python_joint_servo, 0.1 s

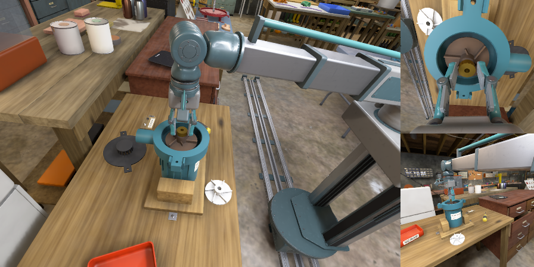R joints -12 97 160 160 0 -97 96, 806 162 240, 0 0 -100, 99 11 0, 36. Torso joints 674. Base. Camera 777 561 607, -4 -73 -69, -99 -5 11
arm.servo_j([-0.211, 1.697, 0.160, 0.160, 0.000, -1.698, 1.670])
arm.gripper.move(0.036)
torso.move(0.674)
base.move(0.000, 0.000, 0.000)

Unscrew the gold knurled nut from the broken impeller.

arm.servo_j([-0.211, 1.697, 0.160, 0.160, 0.001, -1.698, 2.342])
